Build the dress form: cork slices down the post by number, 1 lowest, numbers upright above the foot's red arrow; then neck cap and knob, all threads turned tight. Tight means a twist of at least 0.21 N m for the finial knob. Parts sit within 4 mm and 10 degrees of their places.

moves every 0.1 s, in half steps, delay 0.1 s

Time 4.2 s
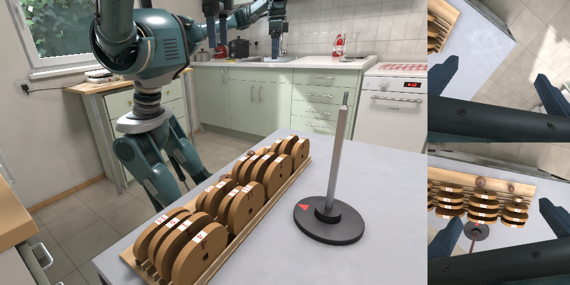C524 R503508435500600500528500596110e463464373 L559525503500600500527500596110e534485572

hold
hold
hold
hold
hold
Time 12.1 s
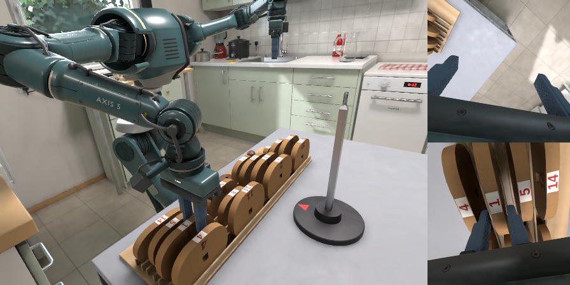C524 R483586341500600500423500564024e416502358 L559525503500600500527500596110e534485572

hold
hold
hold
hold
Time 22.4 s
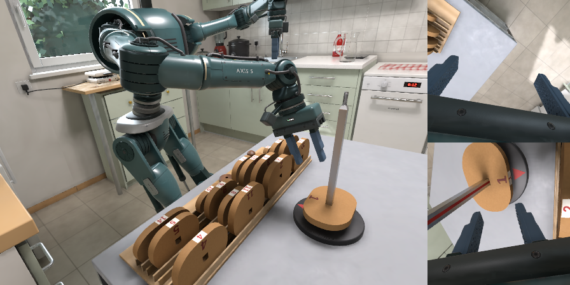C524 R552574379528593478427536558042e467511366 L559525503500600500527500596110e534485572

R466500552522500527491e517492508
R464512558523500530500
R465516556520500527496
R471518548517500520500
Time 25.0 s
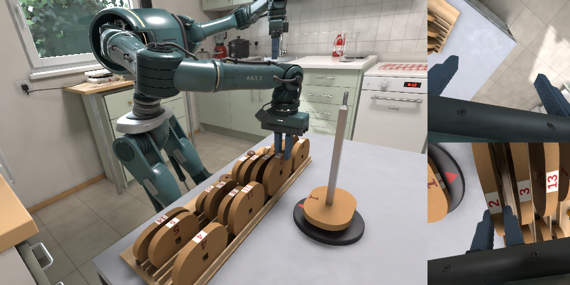C524 R541576397500600500423500564015e472512369 L559525503500600500527500596110e534485572

R498394499
R498394499498500499500
R500418497490498490500
R503446492481498478500
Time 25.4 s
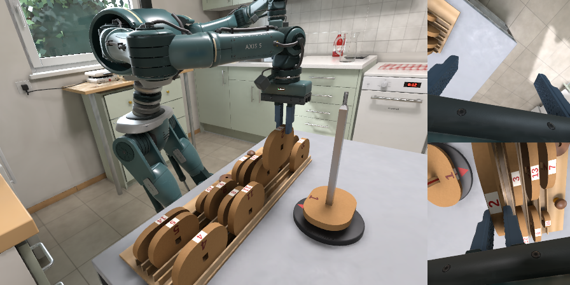C524 R541557396502600499423502564015e471503367 L559525503500600500527500596110e534485572

R504464491476500472500
R503464490477500470500
R504464491477500470500
R503464490476500469500
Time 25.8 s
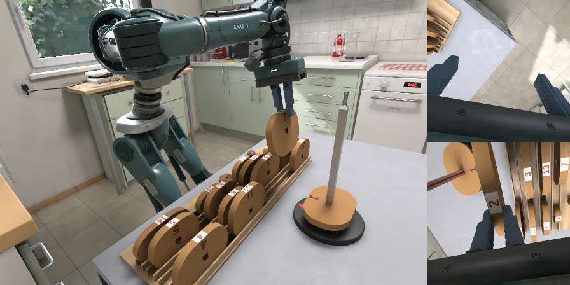C524 R542548394524595481426531560015e466500364 L559525503500600500527500596110e534485572

R503464490474500471500
R503462490474500471500
R503462492476500469500
R502460491476500469500e483490492
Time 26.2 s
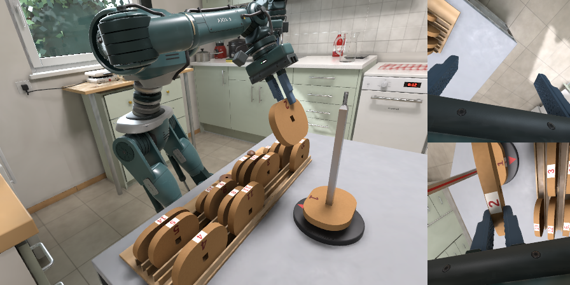C524 R543541392541585466434553553015e462499363 L559525503500600500527500596110e534485572

R502460491476498469500e485490494
R502460491474498471500e490490497
R502462491474500471500e492498497
R503460492476500469500
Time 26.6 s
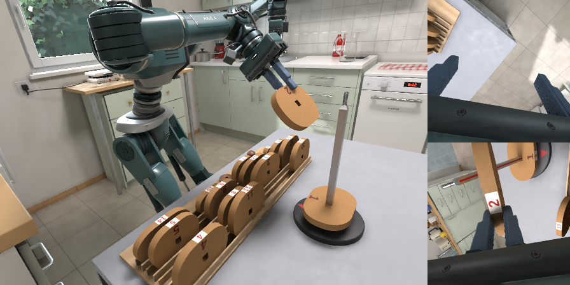C524 R543533391558566453448575541015e460497362 L559526503500600500527500596110e534486572

R503462492476500469500
R503468490476500469500
R507470488476500469500
R509474484476500472500
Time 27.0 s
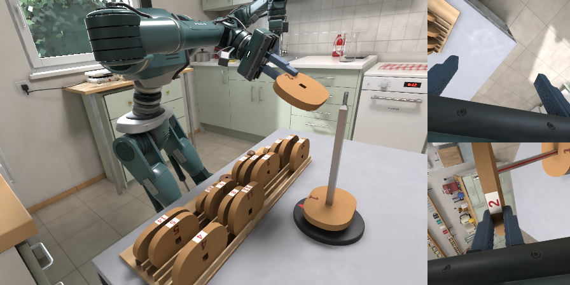C524 R544524388571540442469592525015e459499361 L559525503500600500527500596110e534485572

R519476474474500471500
R532480464476500469500
R547500450477500470500
R556516442481500476500e506514502
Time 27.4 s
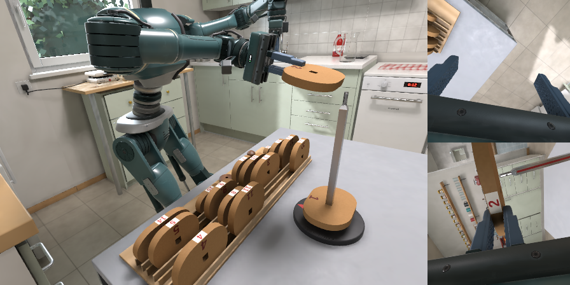C524 R550521381577514438489599508015e458502361 L559525503500600500527500596110e534485572

R550520450484500481500
R536512465488500486500
R519506482
hold
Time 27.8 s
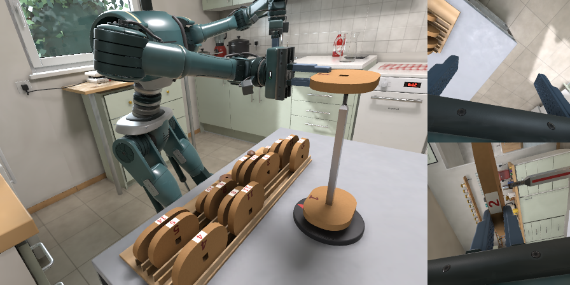C524 R558525373578500437499600499015e460504361 L559525503500600500527500596110e534486572

hold
hold
R500516503
R502534504
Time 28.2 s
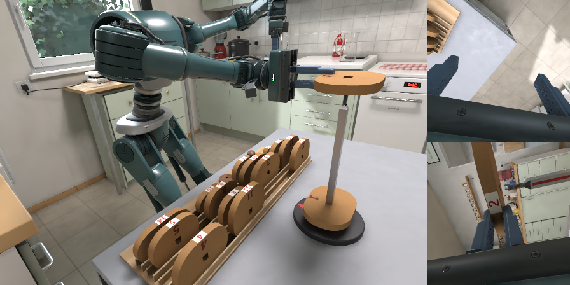C524 R558526373578501437499600499015e460505362 L559525503500600500527500596110e534486572

R502552504
R500556500
R500560500
R500562500e514520508
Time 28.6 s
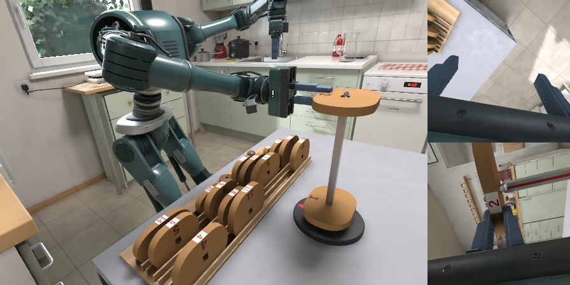C524 R558536373578500437499600499015e462510363 L559525503500600500527500596110e534486572

R499572502
R499572502501500498540
R499576502501500498540
R500576500502500501540
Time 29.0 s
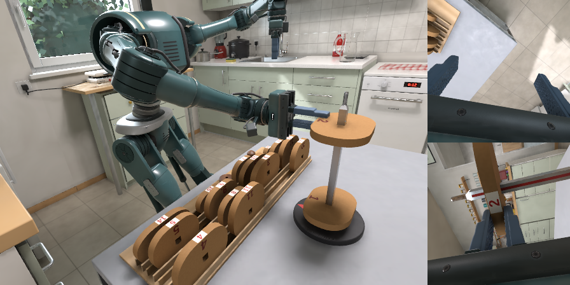C524 R558552374578500437500600499025e465516365 L559525503500600500527500596110e534486572

R504566498507500510540
R506554495514500518540e505502504
R509548494519500522540e503492500
R509548494519500524540
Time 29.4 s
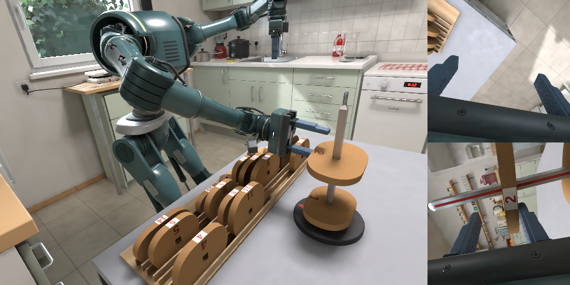C524 R560565373577516438487599509066e467519367 L559525503500600500527500596110e534486572

R509550494519500524540
R508548493519500524537
R506548495519498524500
R506544495519498522500
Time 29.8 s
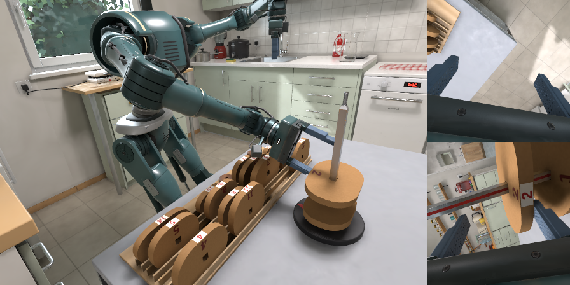C524 R561574372573535441472594521097e467518367 L559525503500600500527500596110e534486572

R505536496514500518500
R504526498510500513500
R503514500
hold
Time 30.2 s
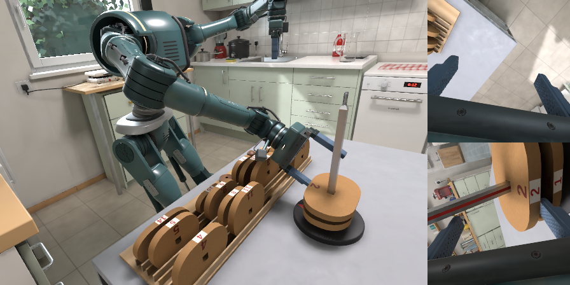C524 R562580371569546444464589528107e468518367 L559525503500600500527500596110e534486572

hold
hold
R483500512500500503500e495494496
R468500523502500504488e492490494
R465496526509500512500
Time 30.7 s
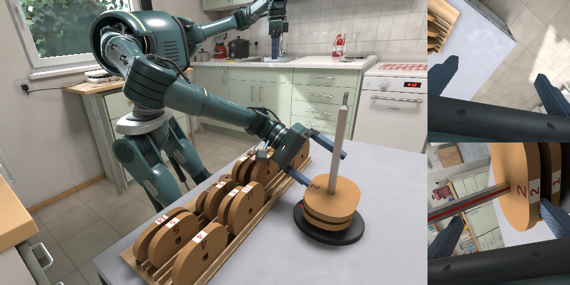C524 R560580373569547445463588528106e467518367 L559525503500600500527500596110e534486572

R469492524516502519481
R472488524521502526500
R469490524523500530482
R470488527524500528500
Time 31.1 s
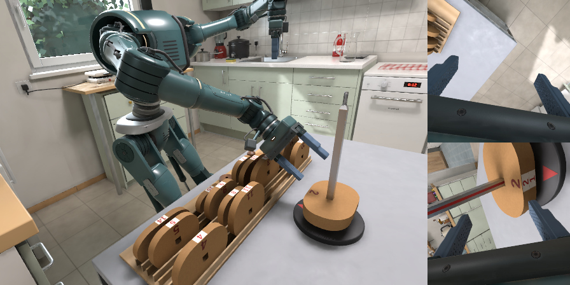C524 R553578378561562450451578539078e464513364 L559525503500600500527500596110e534486572

R468488529524500528482
R469490532523500530500
R470490533523500530482
R472492534523500530500
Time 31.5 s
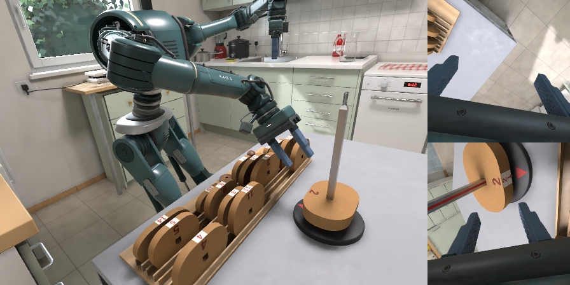C524 R546576385544582464436557552046e463508363 L559525503500600500527500596110e534486572

R474492535523500530482
R474492538524502528500
R473494540524502528492e514484505
R472500537523500530500
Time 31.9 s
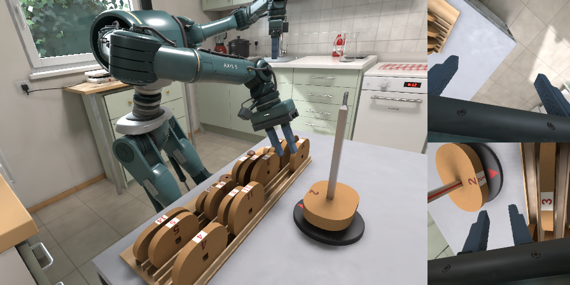C524 R541574392528593477428536559025e465505364 L559525503500600500527500596110e534486572

R472506537523500530500
R475512534524500528500
R478514533521500526500
R484512525516500519500
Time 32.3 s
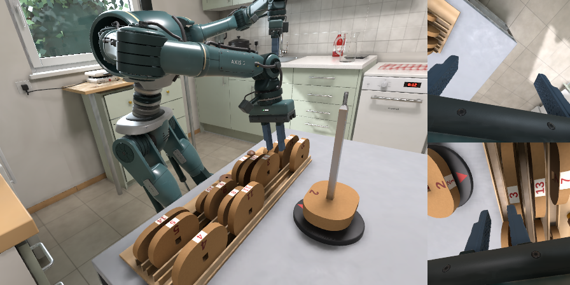C524 R536576399509599493423511563025e468506366 L559525503500600500527500596110e534486572

R487508518510500513500
R494504508507500508500
hold
R500500500
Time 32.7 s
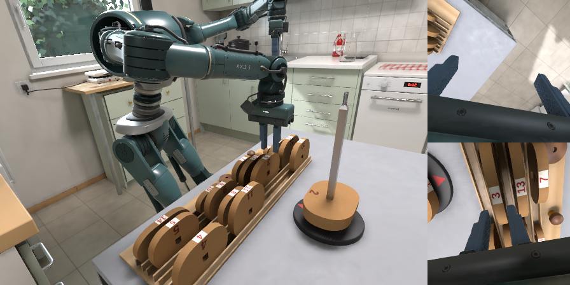C524 R534577402500600500422500563025e470507366 L559525503500600500527500596110e534486572

hold
R500502500
R502518501
R502534501
R502540501
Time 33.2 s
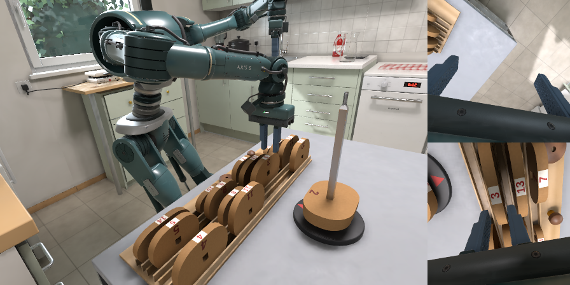C524 R534580403500600500422500563025e470508367 L559525503500600500527500596110e534486572

R502534501
R500522500
hold
hold
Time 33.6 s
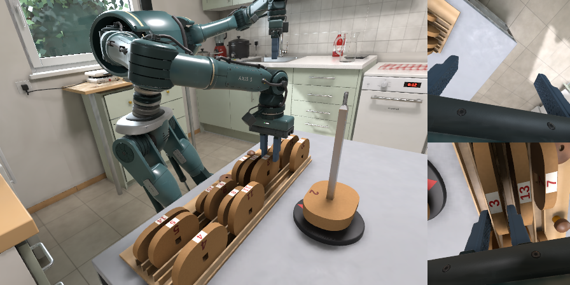C524 R534586403500600500422500563025e471510367 L559525503500600500527500596110e534486572

R500500500500502500475
hold
R500500500500500500500
hold
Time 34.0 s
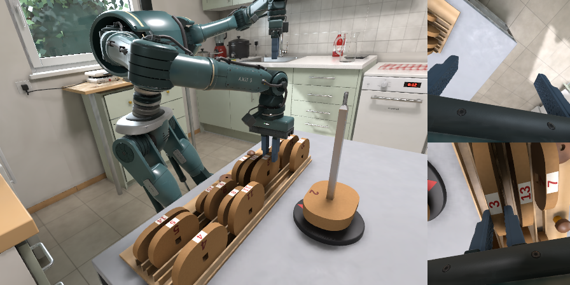C524 R534586403500600500423500564015e471510367 L559525503500600500527500596110e534486572

hold
hold
R500478500
R500452500
R500424500e495464494
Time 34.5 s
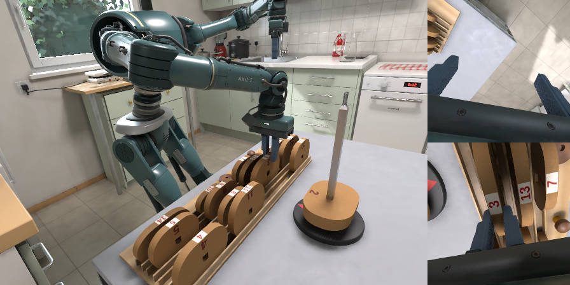C524 R534583403500600500423500564015e470509367 L559525503500600500527500596110e534486572

R499408502e496454495
R501400498497500498500
R501406496495500494500
R504428491488500486500
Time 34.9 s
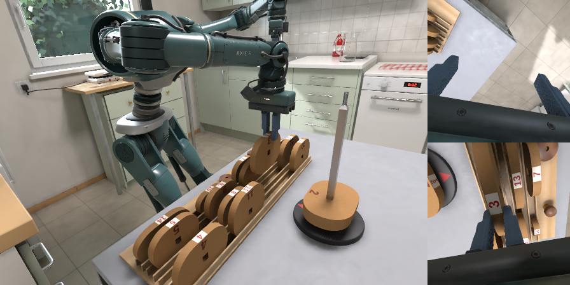C524 R534562402502600499423503564015e468500365 L559525503500600500527500596110e534486572

R510450487480500477500
R511462486476500472500
R511462486476500469500
R510460483477500470500
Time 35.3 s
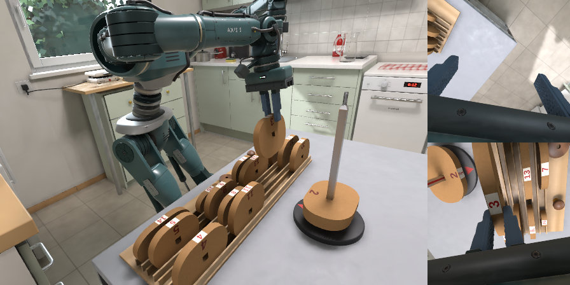C524 R536553400518597485425523562015e465496364 L559525503500600500527500596110e534486572

R510460483476500472500
R510460483474500471500
R509460484474500471500
R511458486476498469500
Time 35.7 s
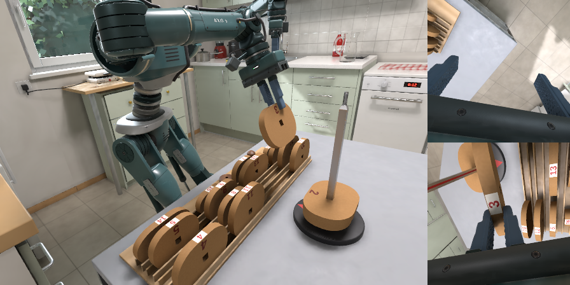C524 R538545396538587469432549555015e462494363 L559525503500600500527500596110e534486572

R511458486477498470500e488490496
R509458484476500472500e493486500
R509456484474500471500
R510456487476500469500
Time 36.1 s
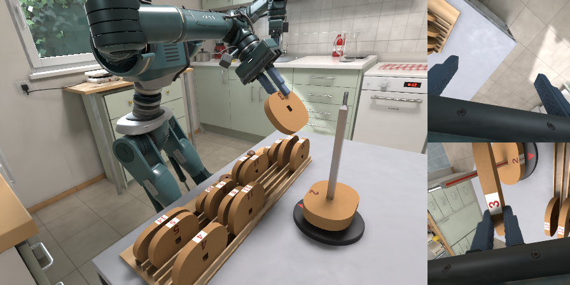C524 R540536393555571455445571544015e460492362 L559525503500600500527500596110e534486572

R508456486476500469500
R509460484474500471500
R511464486476500472500
R512468484477500470500
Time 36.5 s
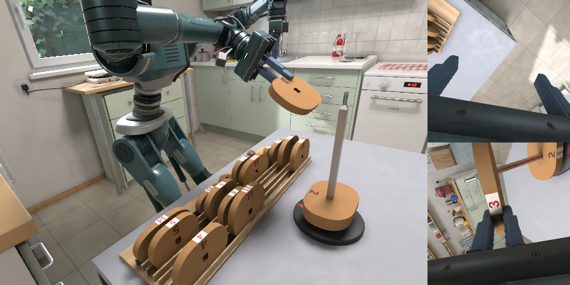C524 R542527390568548445462588530015e459493362 L559525503500600500527500596110e534486572

R514472481476500469500
R526476469476500469500
R540482457477500470500
R552498444478500473500e503514500
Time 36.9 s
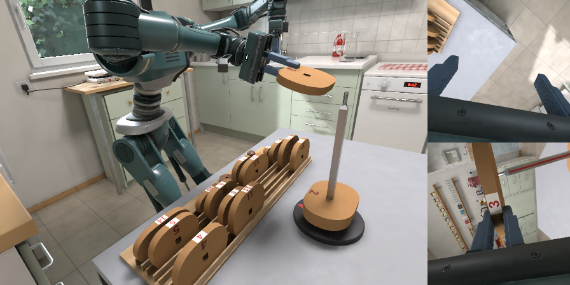C524 R546522385576523439482597514015e459496361 L559525503500600500527500596110e534486572

R557514440481500476500e509518502
R549520452484498481500e512518504
R535516466490498487500
R518508483495500494500
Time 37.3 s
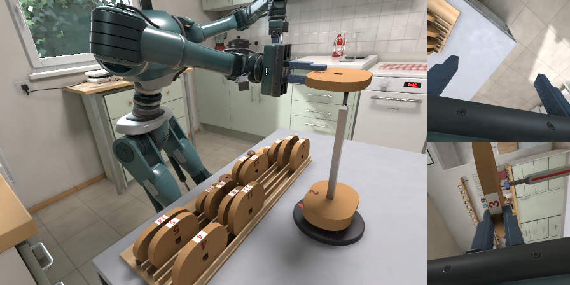C524 R557524374578501437498600500015e461499362 L559526503500600500527500596110e534486572

hold
R500500500
R500500500
R500502500
R502516501
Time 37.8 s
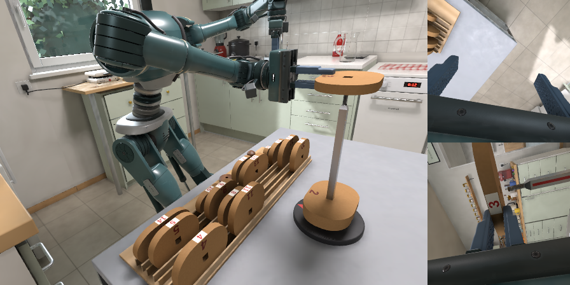C524 R558525373578500437499600500015e461499362 L559525503500600500527500596110e534486572

R503534502
R502550501
R499558502
R499560502
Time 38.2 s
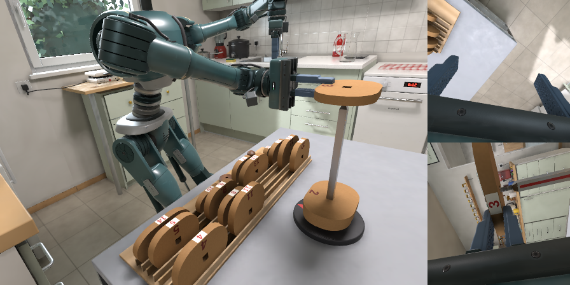C524 R558532373578500437499600500015e463504363 L559525503500600500527500596110e534486572

R500562500e516524509
R500570500e517526510
R502570501500500500540e520528513
R500576500500500500540e518536513
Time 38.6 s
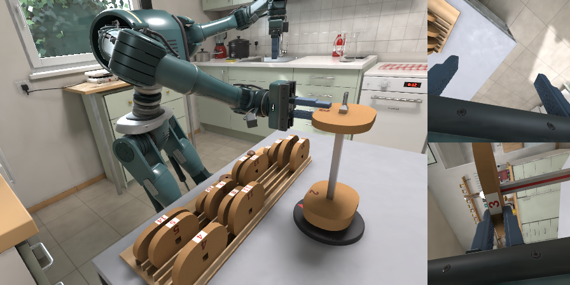C524 R558546373578500437499600499015e467510365 L559525503500600500527500596110e534486572

R500576500502500501540e516536515
R500578500507500508540e513530512
R503576500512500517540e508520509
R504578498516500522535e505516506
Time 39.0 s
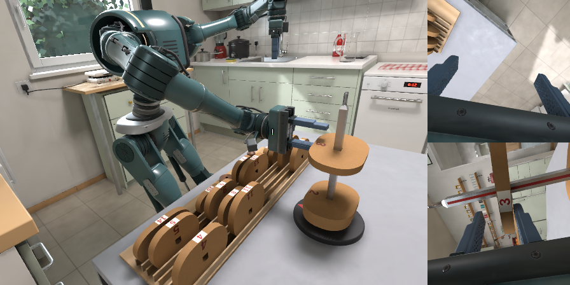C524 R558562373578505437496600502051e470516368 L559525503500600500527500596110e534486572

R504574498519500522500e505514506
R503564500516500519500e508508506
R502548501512500514500
R500526500
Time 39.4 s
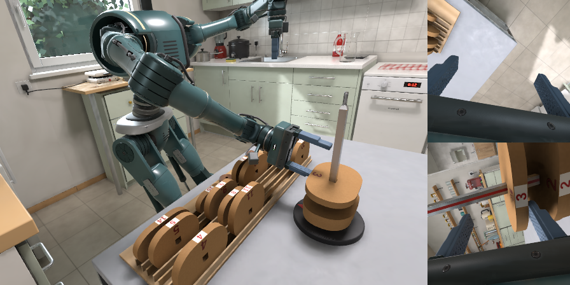C524 R559576373576523439482597513081e471518369 L559525503500600500527500596110e534486572

hold
hold
R500500500
R496500502
R483498512500500503500
